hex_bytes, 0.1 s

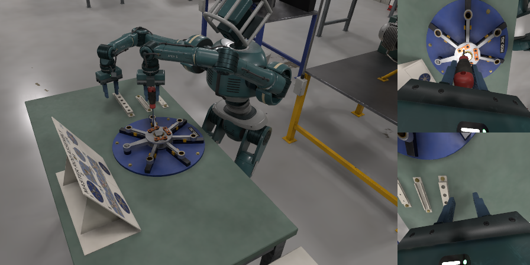R -379 812 1359, 0 100 0, -75 0 -66, 42. L -165 727 1194, 0 100 -1, 100 0 6, 33. Base. Camera 955, 3 60 80, 100 -4 0

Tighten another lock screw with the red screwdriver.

8008008008008008009E57FD8048297FE7FD7EBFFF800800800
